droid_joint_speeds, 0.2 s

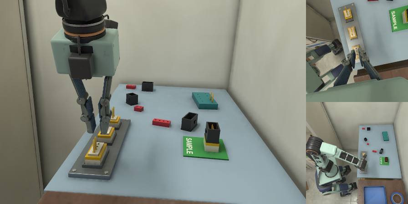R joints 36 6 10 130 22 48 -110, 362 -75 93, 11 27 -96, 93 -36 0, 14. Torso joints 236. Base. Camera 306 -566 301, 31 90 -32, 95 -31 4

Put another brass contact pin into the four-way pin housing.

[-0.27, 0.14, 0.16, -0.36, 0.07, 0.05, 0.54, 0.90, 0.000, 0.000, 0.000, 0.00]
